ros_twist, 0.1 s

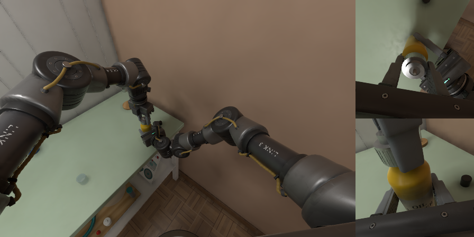R 658 102 67, 82 47 -31, 50 -87 0, 53. L 648 97 143, 0 0 -100, -61 -79 0, 41. Base. Camera 129 -9 696, 68 -8 -73, -12 -99 0

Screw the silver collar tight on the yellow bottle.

right_twist: {linear: {x: 0.000, y: 0.000, z: 0.000}, angular: {x: 0.00, y: 0.00, z: 0.00}}
right_gripper: {position: 0.043}
left_twist: {linear: {x: -0.004, y: 0.002, z: -0.003}, angular: {x: -0.03, y: -0.02, z: -2.05}}
left_gripper: {position: 0.031}
cmd_vel: {linear: {x: 0.000, y: 0.000}, angular: {z: 0.00}}
